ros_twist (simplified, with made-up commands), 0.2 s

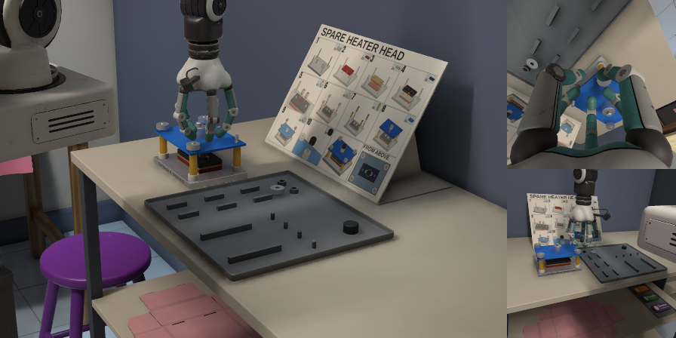R 505 117 121, 0 1 -100, 37 93 0, 40, tips 0 -28 146, 27 -9 146, 16 23 146, -17 23 147, -27 -9 147. Base. Camera -484 -1125 645, 63 69 -36, 74 -67 1

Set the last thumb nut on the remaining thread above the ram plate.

twist: {linear: {x: 0.058, y: -0.092, z: -0.008}, angular: {x: -0.02, y: -0.03, z: 0.67}}
gripper: {position: 0.040}
thumb: {thumb_x: 0.000, thumb_y: 0.000, thumb_z: 0.000}
index: {index_x: 0.000, index_y: 0.000, index_z: 0.000}
middle: {middle_x: 0.000, middle_y: 0.000, middle_z: 0.000}
ring: {ring_x: 0.000, ring_y: 0.000, ring_z: 0.000}
little: {little_x: 0.000, little_y: 0.000, little_z: 0.000}
cmd_vel: {linear: {x: 0.000, y: 0.000}, angular: {z: 0.00}}
